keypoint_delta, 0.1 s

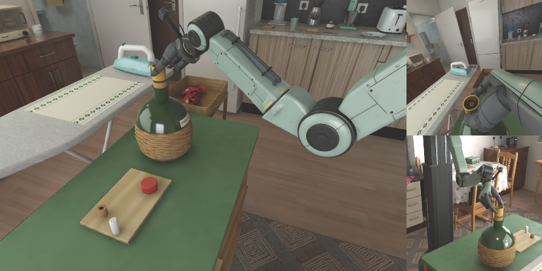R -135 263 767, -70 69 18, 25 1 97, 26, tips 20 26 149, 20 86 150, 8 54 75, -14 52 68. Camera 588, 1 56 83, 100 -1 0

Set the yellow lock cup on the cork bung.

R500495499498500498502500507t500495500i500505500m500500501r500500501
